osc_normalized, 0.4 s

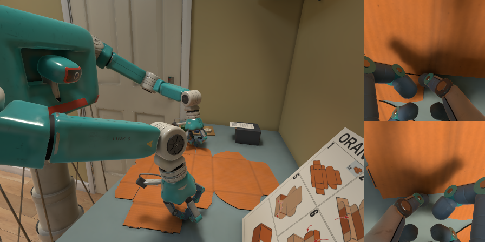R 557 -164 13, 21 13 -97, 69 69 24, 7, tips 0 -1 123, 20 0 91, 0 20 91, -20 0 91. L 542 240 13, 17 -12 -98, -75 63 -21, 5, tips 0 -1 123, 19 0 91, 0 -19 91, -19 0 91. Base. Camera 605 -529 373, -16 94 -30, 98 18 2

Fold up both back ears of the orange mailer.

[-0.048, -0.076, 0.007, 0.074, 0.103, -0.227, 0.87, 0.000, 0.000, 0.000, 0.000, 0.000, 0.000, 0.000, 0.000, 0.000, 0.000, 0.000, 0.000, 0.043, -0.047, 0.006, -0.064, 0.033, 0.113, 0.88, 0.000, 0.000, 0.000, 0.000, 0.000, 0.000, 0.000, 0.000, 0.000, 0.000, 0.000, 0.000, 0.000, 0.000, 0.000]
